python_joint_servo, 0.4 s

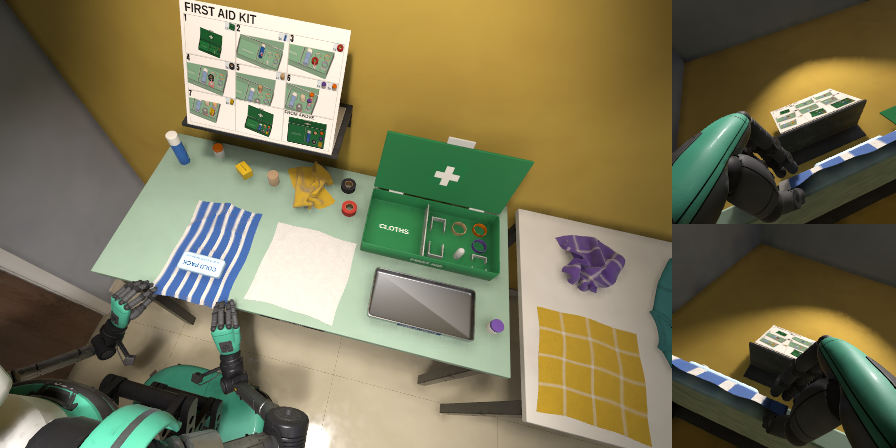R joints 30 44 -96 87 -111 -87 149, 388 -107 9, 90 42 -11, 11 4 99, 18, tips 16 17 125, 21 49 125, 4 52 125, -12 51 122, -28 89 109. L joints -6 33 -43 86 32 67 -14, 386 109 9, 90 -41 -10, -9 4 -99, 17, tips 15 -18 125, 21 -48 125, 4 -51 125, -13 -51 122, -27 -54 110. Torso joints 269. Base. Camera 195 -456 1019, 48 7 -87, 23 -97 5
right.servo_j([0.524, 0.774, -1.673, 1.512, -1.933, -1.527, 2.607])
right.gripper.move(0.018)
right.move_thumb(0.016, 0.017, 0.125)
right.move_index(0.021, 0.049, 0.125)
right.move_middle(0.004, 0.052, 0.125)
right.move_ring(-0.012, 0.051, 0.122)
right.move_little(-0.028, 0.089, 0.109)
left.servo_j([-0.110, 0.582, -0.749, 1.506, 0.567, 1.177, -0.245])
left.gripper.move(0.017)
left.move_thumb(0.015, -0.018, 0.125)
left.move_index(0.021, -0.048, 0.125)
left.move_middle(0.004, -0.051, 0.125)
left.move_ring(-0.013, -0.051, 0.122)
left.move_little(-0.027, -0.054, 0.110)
torso.move(0.269)
base.move(0.000, 0.000, 0.000)

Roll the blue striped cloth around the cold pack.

right.servo_j([0.525, 0.773, -1.672, 1.512, -1.936, -1.530, 2.605])
right.gripper.move(0.000)
right.move_thumb(0.018, 0.055, 0.113)
right.move_index(0.020, 0.035, 0.118)
right.move_middle(0.005, 0.044, 0.121)
right.move_ring(-0.012, 0.045, 0.121)
right.move_little(-0.027, 0.089, 0.109)
left.servo_j([-0.111, 0.583, -0.749, 1.508, 0.566, 1.180, -0.245])
left.gripper.move(0.000)
left.move_thumb(0.016, -0.037, 0.122)
left.move_index(0.020, -0.046, 0.123)
left.move_middle(0.004, -0.048, 0.124)
left.move_ring(-0.013, -0.047, 0.122)
left.move_little(-0.027, -0.049, 0.110)
